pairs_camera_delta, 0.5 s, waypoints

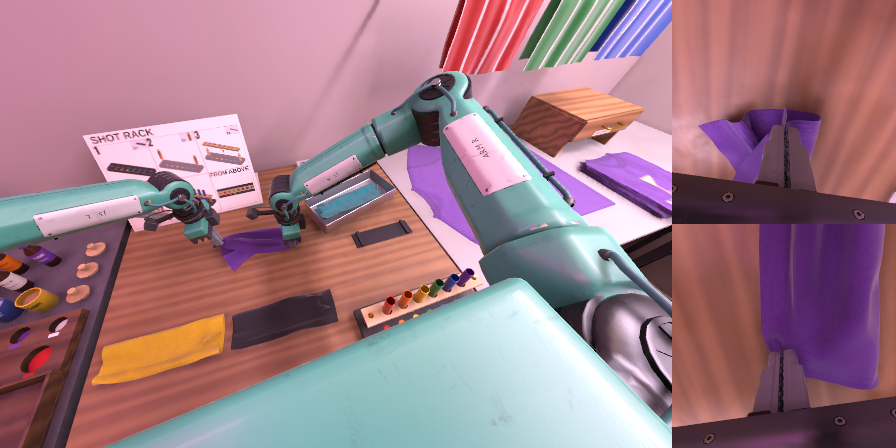R -138 60 705, -6 64 76, -29 -74 60, 2. L -353 50 671, 10 61 79, -30 -74 60, 2. Base. Camera 1416, 0 -64 -77

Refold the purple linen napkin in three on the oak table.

R: position x=+0 y=-16 z=-12 rotation rx=-0.6 ry=-0.3 rz=-0.4 grip=+2 | L: position x=+0 y=-8 z=-16 rotation rx=-0.1 ry=-0.7 rz=-0.1 grip=+1 | base forward=+0 left=+0 turn_left=+0.0
